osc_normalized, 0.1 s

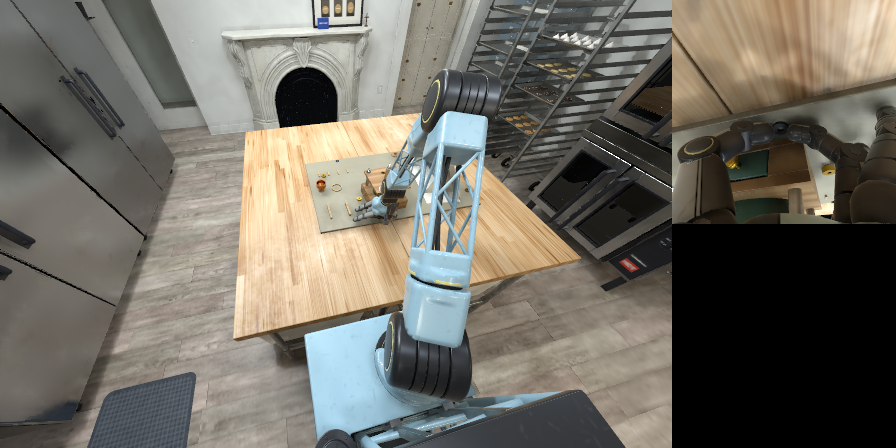R 714 -197 920, 29 -2 -96, 28 96 6, 14, tips 0 -24 156, 30 119 161, 0 14 160, -30 111 168. Base. Camera 13 186 1793, 62 -14 -77, -22 -98 0

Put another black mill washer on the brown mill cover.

[0.003, 0.000, 0.020, 0.000, 0.000, 0.000, 1.00, 0.000, 0.000, 0.000, 0.000, -0.008, 0.006, 0.000, 0.000, 0.000, 0.000, 0.000, 0.000, 0.000, 0.000, 0.000]
